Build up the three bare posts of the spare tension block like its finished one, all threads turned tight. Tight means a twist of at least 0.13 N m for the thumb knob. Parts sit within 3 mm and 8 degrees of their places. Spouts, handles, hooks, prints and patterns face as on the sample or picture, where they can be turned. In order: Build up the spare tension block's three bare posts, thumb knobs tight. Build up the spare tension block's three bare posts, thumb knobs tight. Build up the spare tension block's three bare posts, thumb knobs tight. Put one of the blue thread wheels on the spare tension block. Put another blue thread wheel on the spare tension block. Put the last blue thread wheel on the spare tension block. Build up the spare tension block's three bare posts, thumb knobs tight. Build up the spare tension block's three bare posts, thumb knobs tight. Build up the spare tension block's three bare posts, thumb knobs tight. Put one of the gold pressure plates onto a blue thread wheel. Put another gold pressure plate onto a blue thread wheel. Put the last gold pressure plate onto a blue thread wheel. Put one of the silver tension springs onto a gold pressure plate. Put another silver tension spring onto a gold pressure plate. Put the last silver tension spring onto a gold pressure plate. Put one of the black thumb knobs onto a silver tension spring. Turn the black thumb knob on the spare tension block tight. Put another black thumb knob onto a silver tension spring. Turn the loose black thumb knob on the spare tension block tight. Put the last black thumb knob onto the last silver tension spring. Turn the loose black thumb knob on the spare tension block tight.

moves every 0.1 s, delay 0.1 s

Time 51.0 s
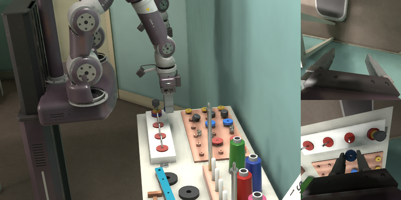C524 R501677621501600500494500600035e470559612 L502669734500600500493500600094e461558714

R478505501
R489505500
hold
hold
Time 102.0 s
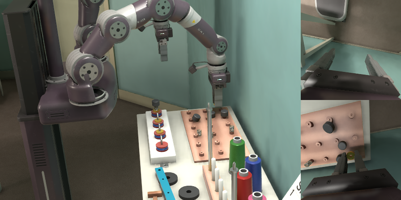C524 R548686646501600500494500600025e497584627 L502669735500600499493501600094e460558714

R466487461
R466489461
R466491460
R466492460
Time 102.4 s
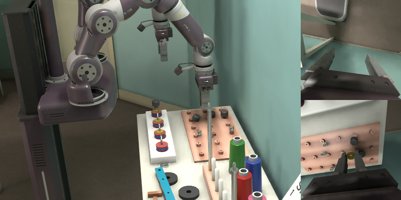C524 R536681631501600500494500600025e488572617 L502669734500600499493500600094e460558714

R466492460
R466493460
R465495460
R465495460
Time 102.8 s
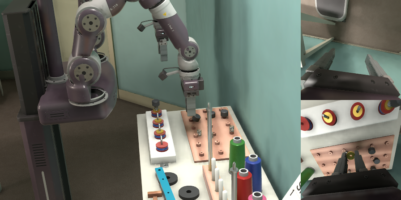C524 R520678611501600500494500600025e479564607 L502669734500600500493500600094e460558714

R465496460
R466497460
R467499460500500500500
R468500462
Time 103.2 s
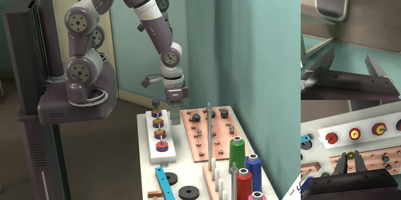C524 R506676593501600500494500600025e470560598 L502669734500600500493500600094e460558714

R474503471
R483506481
R492504491
hold
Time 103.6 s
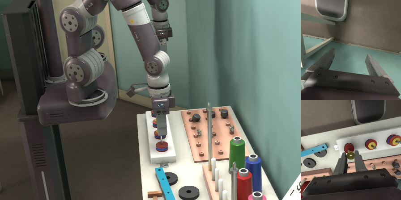C524 R496678580501600501494499600025e465559592 L501669734500600500493500600094e460558714

hold
hold
R499501499
R500503499
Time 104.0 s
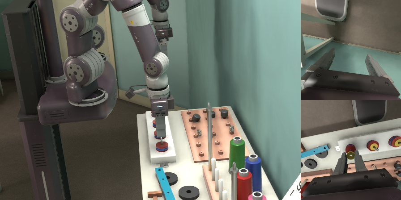C524 R496678579500600500494500600025e465559591 L502669734500600500493500600094e460558714

R500505500
R499508500
R499513500
R499516500
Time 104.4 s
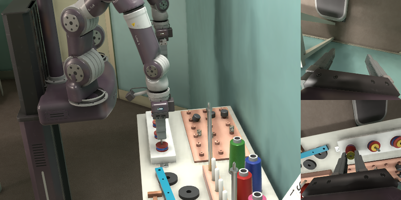C524 R496681579500600500494500600025e467561590 L502669734500600500493500600094e460558714

R499514500
R499510500500500500511
R499505500
hold
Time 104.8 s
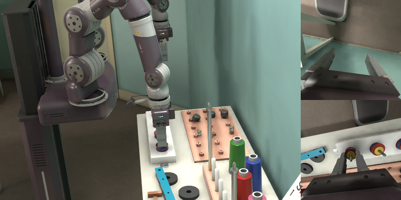C524 R496687579500600500494500600036e472565588 L502669734500600500493500600094e460558714

hold
R500490500
R502480502500499500492
R512474510500495500500
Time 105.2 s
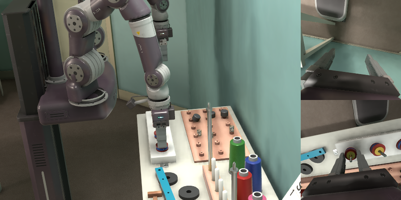C524 R496686579500600500494500600036e471564589 L502669734500600500493500600094e460558714

R523475519500491500500
R531485526500488500500
R536498529500486500500
R538508530500486500500
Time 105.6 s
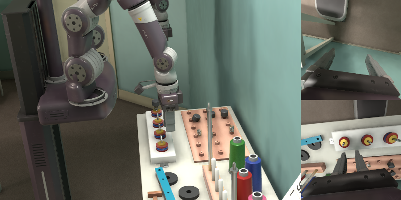C524 R504677587500600499482501598028e469560596 L501669734500600500493500600094e460558714

R538513530501486500500
R536517529501486499500
R533520527501487499500
R525520520501490499500
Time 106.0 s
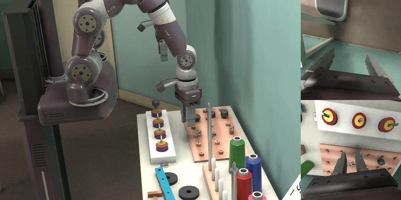C524 R519681599500600499464501593028e482567602 L502669734500600500493500600094e460558714

R516516512501494499500
R507509506501497499500
R501503502
hold
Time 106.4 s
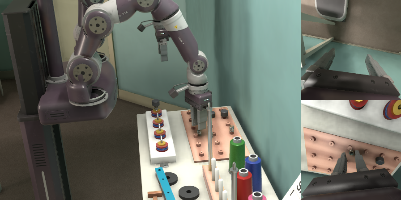C524 R528689607500600500452500588028e489573605 L502669734500600500493500600094e460558714

hold
R499507500
R500513500
R500512500
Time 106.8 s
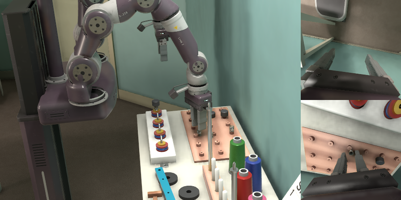C524 R528690607500600500452500588028e490574605 L502669734500600500493500600094e460558714

R499508500
hold
hold
hold
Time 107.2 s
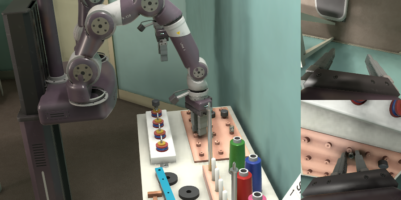C524 R528694607500600500452500588028e492577606 L502669734500600500493500600094e460558714

R499500500500500500484
hold
hold
hold
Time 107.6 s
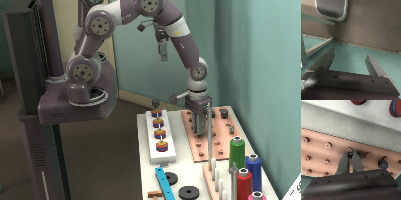C524 R528694607500600500452500588015e492577606 L502669734500600500493500600094e460558714

hold
R499499500500500500497
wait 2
R498492500
R496484501500501500500
R486477506500505500500
R475474511500509500500
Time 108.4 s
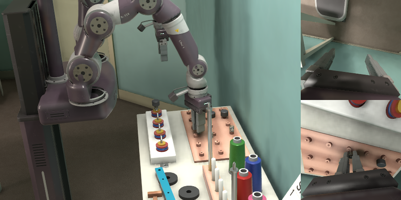C524 R528691607500600500453500588015e490574606 L502669734500600500493500600094e460558714

R467475514500512500500
R464478515500513500500
R463482516500513501500
R462484517500513501500
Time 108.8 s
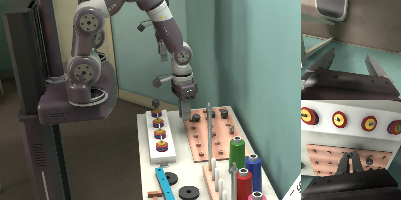C524 R517681612501600500465501594015e477564608 L501669734500600500493500600094e460558714

R461487517500514501500
R462490516500514501500
R471496512501511501500
R481501507501507500500
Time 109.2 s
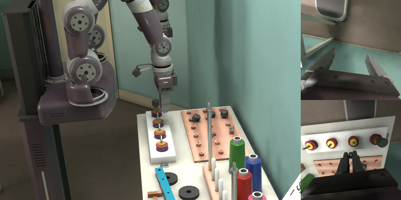C524 R498675620501600499488501599015e464558611 L502669734500600500493500600094e460558714

R491503503
R497501501
hold
R499499500500500501500
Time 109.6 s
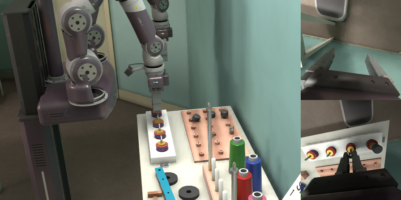C524 R493675621501600500494500600015e461557611 L502669734500600500493500600094e460558714

hold
hold
R499501499
R499503499
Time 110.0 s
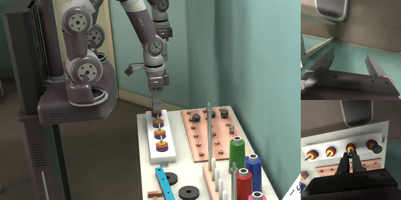C524 R493675622500600500494500600015e461557612 L502669734500600500493500600094e460558714

R499505500
R499508500
R499511499
R499513499
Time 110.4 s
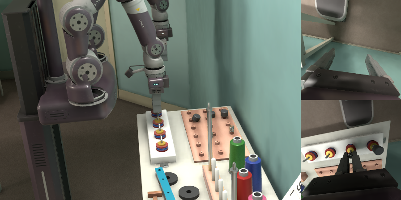C524 R493678622500600500494500600015e464558612 L502669734500600500493500600094e460558714

R500511500
R499508500500500499511
R498504499
R499501499
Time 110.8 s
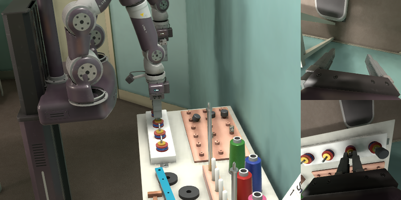C524 R493683622500600500494500600025e468561614 L502669734500600500493500600094e460558714

hold
hold
hold
R500489499
R505481497500498500503
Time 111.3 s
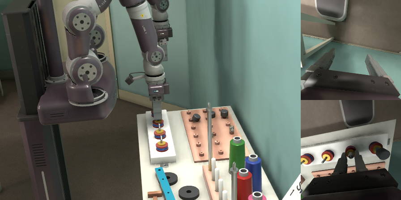C524 R493684621501600500494500600026e468562614 L502669734500600500493500600094e460558714

R520483489500494500500
R535489481500489500500
R543497477500487501500
R545504476500487500500
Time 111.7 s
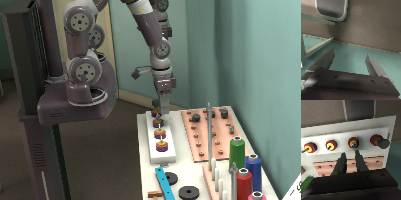C524 R499677618501600500487500599029e468559610 L501669735500600500493500600094e460558714

R545509476500487499500
R544512476500487499500
R543515476499487499500
R540518477499487499500
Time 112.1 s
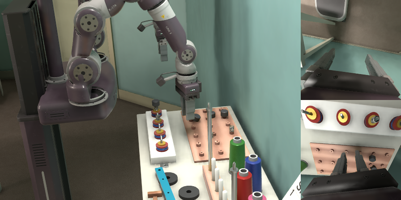C524 R522680608500600501466499594029e481566606 L502669734500600500493500600094e460558714

R529519483500490499500
R518517490500495499500
R508510496499498499500
hold
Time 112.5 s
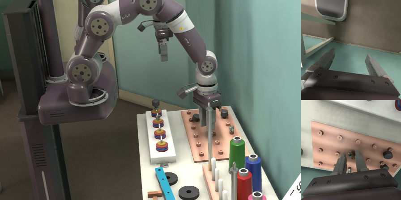C524 R535688601499600500453499588029e493576602 L502669734500600500493500600094e460558714

hold
hold
R499509500
R499518500
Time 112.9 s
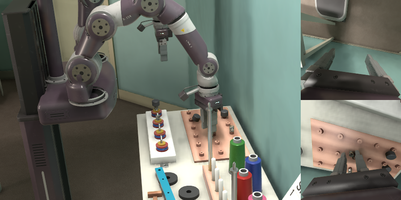C524 R536689601500600500452500588029e493576602 L502669734500600500493500600094e460558714

R500516500
R500510500
R499505500
hold
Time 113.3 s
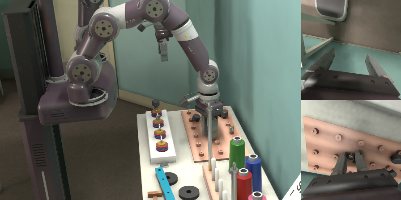C524 R536695601500600500452500588029e496581602 L502669734500600500493500600094e460558714

hold
R499499499500500500483
hold
R499499500
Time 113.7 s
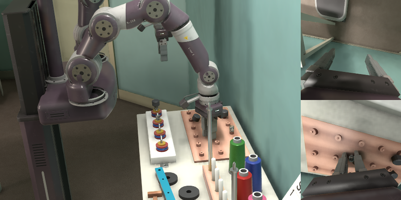C524 R536696601500600500452500588014e497581602 L502669734500600500493500600094e460558714

hold
hold
hold
R497491500
R493482500500501500500
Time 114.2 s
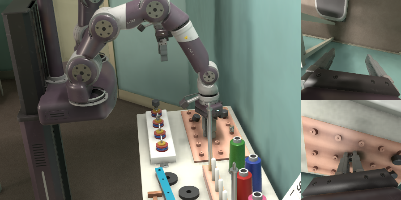C524 R536695601500600500452500588015e497581602 L502669734500600500493500600094e460558714

R480475500500505500500
R467473500500510500500
R459475501500512500500
R455478501500513501500
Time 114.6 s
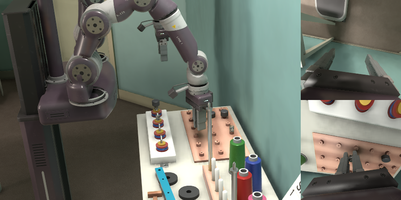C524 R526685601501600499462501592015e488572602 L502669734500600500493500600094e460558714

R454481501500513501500
R453484500501513501500
R453488500501513501500
R454491501500513501500
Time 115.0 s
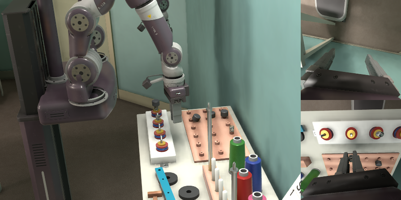C524 R507677600502600500480500598015e472561602 L502669734500600500493500600094e460558714

R464497501500510501500
R476503500500507501500
R488504500
hold
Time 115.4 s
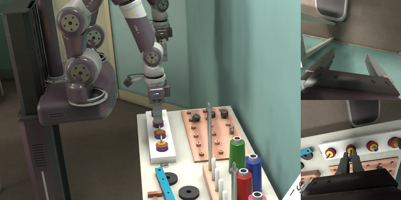C524 R493677600501600500493500600015e462557602 L501669734500600500493500600094e460558714

hold
hold
R499501499
R499503499
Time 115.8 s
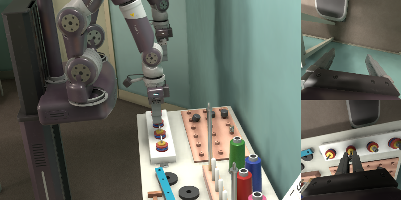C524 R493677600501600500493500600015e462557602 L502669734500600500493500600094e460558714

R499505500
R499508500
R499511500
R499513499
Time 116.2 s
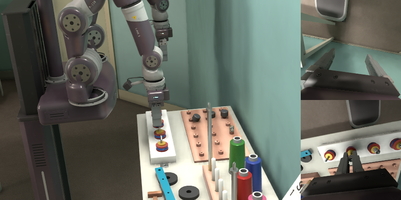C524 R493680600500600500493500600015e464559602 L502669734500600500493500600094e460558714

R499511499
R499508500500501500511
R499504500
hold
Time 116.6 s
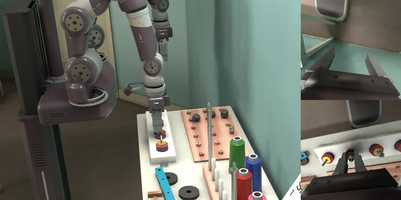C524 R493685600500600500494500600023e469562602 L502669734500600500493500600094e460558714

hold
hold
hold
R500491500
R503483500500500500503
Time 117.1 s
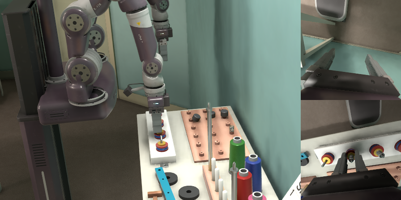C524 R493685600500600500494500600026e469562601 L502669734500600500493500600094e460558714

R517479501
R532480502
R542487503
R547496503
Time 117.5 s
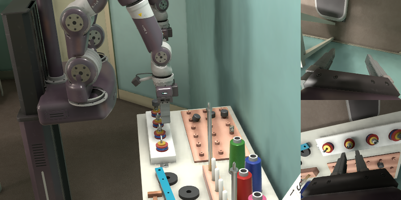C524 R502676601500600500494500600029e466559602 L501669734500600500493500600094e460558714

R549502503
R549505503
R548507503
R547509503
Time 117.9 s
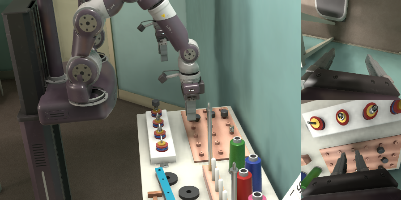C524 R524677603499600500494500600029e479564603 L502669734500600500493500600094e460558714

R547510503
R547512503
R546515503
R543516502
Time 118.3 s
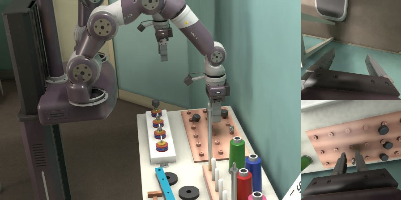C524 R545682606499600500494500600029e493575605 L502669734500600500493500600094e460558714

R531515501
R518513501
R508508500
R502502500
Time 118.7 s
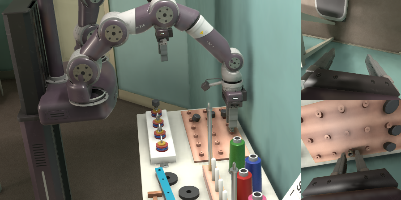C524 R556689607499600500494500600029e503586605 L502669734500600500493500600094e460558714

hold
hold
R498499499
R497500498
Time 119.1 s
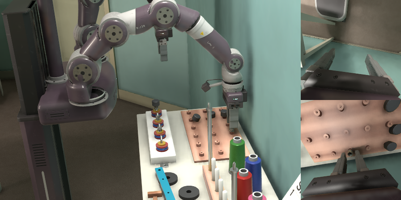C524 R557689607500600500494500600029e503587605 L502669734500600500493500600094e460558714

R497506498
R498511499
R499510500
R499506500
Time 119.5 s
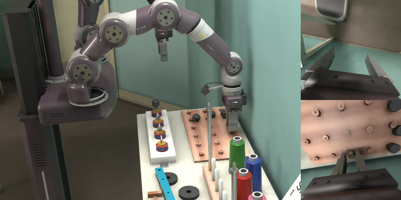C524 R556692606500600500494500600029e504588605 L502669734500600500493500600094e460558714

hold
hold
R499499500500499500483
hold
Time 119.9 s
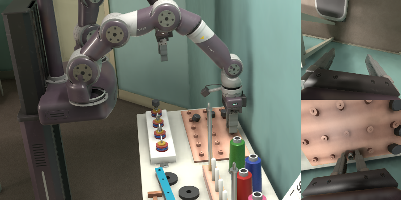C524 R556693606500600500494500600026e504589605 L502669734500600500493500600094e460558714

hold
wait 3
R497492499
R493484497
R480479492
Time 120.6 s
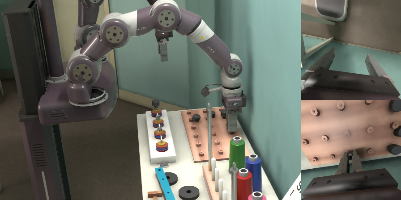C524 R556692606500600500493500600015e503588605 L502669734500600500493500600094e460558714

R466478486
R459480483
R456484482
R455487482
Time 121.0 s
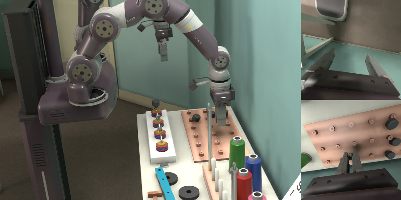C524 R544683601501600500494500600015e494577602 L501669734500600500493500600094e460558714

R455488482
R454489482
R454490482
R454492482
